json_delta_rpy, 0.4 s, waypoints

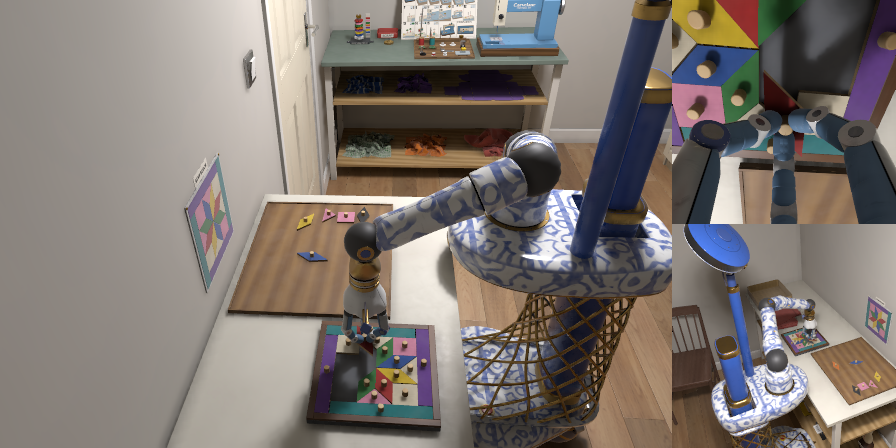R 427 374 860, 1 0 -100, 90 -43 1, 7, tips 0 -11 146, 11 6 146, -9 5 146. Base. Camera 377 1150 1717, 10 -80 -59, -99 -9 -5

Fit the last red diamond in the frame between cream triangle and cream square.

{"arm": {"position": {"x": -6.2, "y": 10.2, "z": -2.8}, "rotation": {"roll": 0.5, "pitch": 0.0, "yaw": -2.0}, "grip": 0.00, "thumb": {"thumb_x": 0.0, "thumb_y": 7.5, "thumb_z": -4.0}, "index": {"index_x": -10.2, "index_y": -5.5, "index_z": -5.4}, "middle": {"middle_x": 10.3, "middle_y": -5.5, "middle_z": -6.1}}, "base": {"forward": 0.0, "left": 0.2, "turn_left": 0.0}}
